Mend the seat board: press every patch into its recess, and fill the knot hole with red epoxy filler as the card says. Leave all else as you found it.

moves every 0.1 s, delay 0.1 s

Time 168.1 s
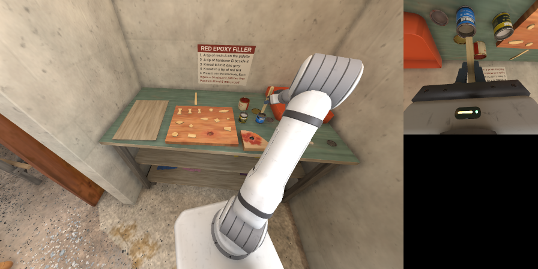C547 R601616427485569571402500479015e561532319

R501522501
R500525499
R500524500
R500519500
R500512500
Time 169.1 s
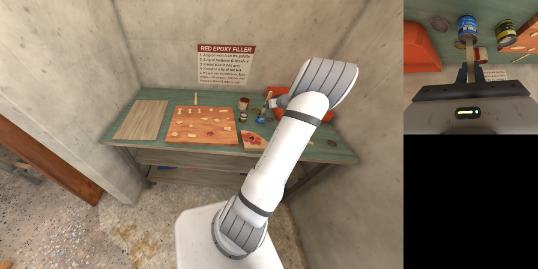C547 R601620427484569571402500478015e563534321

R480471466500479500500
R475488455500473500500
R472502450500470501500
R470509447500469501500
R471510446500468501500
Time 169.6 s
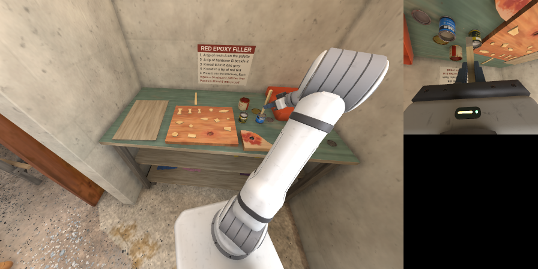C547 R589611407457569559420500441015e561528311

R471510446499468500500
R472511446499469500500
R476515451500472501500
R480520459500476501500
R488522476499485500500
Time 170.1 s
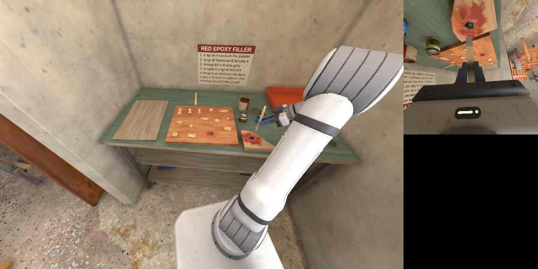C547 R575618380433569529461500408015e561526307

R495520490
R499512498
R500505500
hold
hold
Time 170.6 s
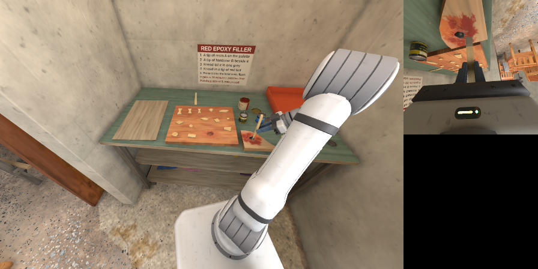C547 R573624376431569522469500405015e563527309

hold
R500502500
R501505501
R501506501
R500504501
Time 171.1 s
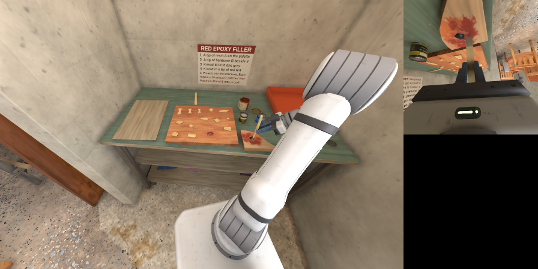C547 R573626376431569522469500405015e563528309

R500503500
R500502501
R502502505
R503502509
R501502503
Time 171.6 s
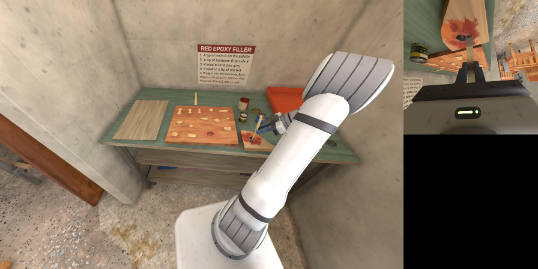C547 R573627377431569522469499405015e564529311

R498502494501500500500
R496502487
R496501487
R498502496
R502502507
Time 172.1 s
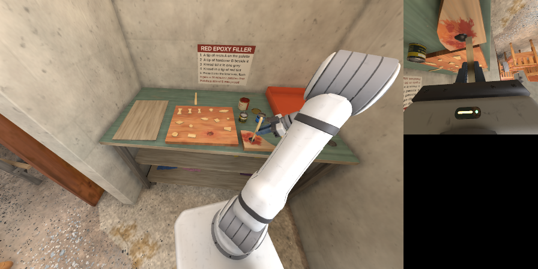C547 R572627374431568523469501405016e564528309

R504502513
R504502513
R501502504
R498502496
R500502501
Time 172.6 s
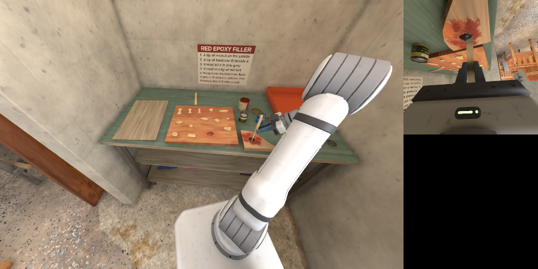C547 R573627377430568522469500405016e565530312

R504501512
R507502523
R507502526
R506502521
R504502514
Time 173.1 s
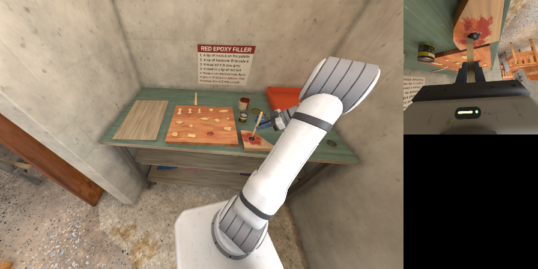C547 R576627385430568521470499405016e567533316

R501502504
R498502495
R496501486
R494501479
R493501477
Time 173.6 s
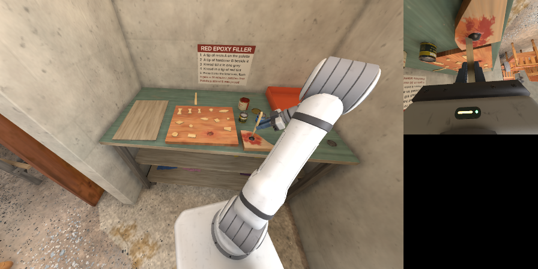C547 R576627384431568523469500405016e567532315

R493501477
R494502482
R496502488
R499502498
R501502505
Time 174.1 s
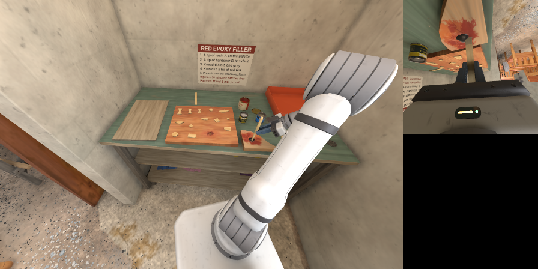C547 R573627375431568523469501405016e564528310

R504501514
R506501521500500499500
R507502524
R507502523
R506502519
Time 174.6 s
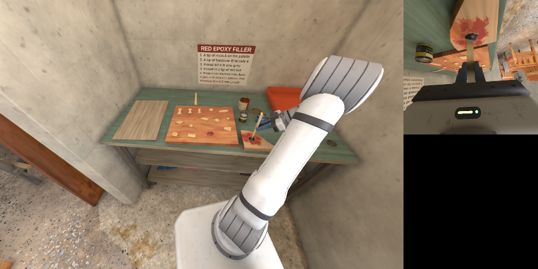C547 R575627383430568521470499405016e566532315

R503502513
R500501504
R498501495
R495501487
R493501480
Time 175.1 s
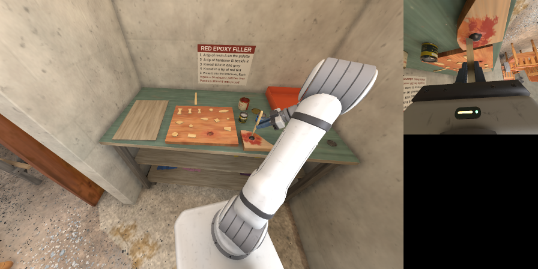C547 R576627385431569523469500405016e567533316

R493501477
R493501478
R494502482
R496502488
R499502497
